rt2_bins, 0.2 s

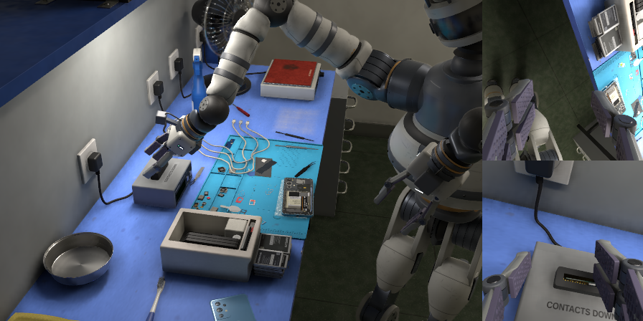R 427 -568 874, 35 -62 -70, -77 -62 16, 66. L 329 35 971, 5 -47 -88, 7 -88 47, 61. Camera 1120 366 1576, -63 -58 -52, -67 74 -1

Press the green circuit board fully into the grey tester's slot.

0 126 131 129 128 128 128 115 128 128 128 128 128 128 126
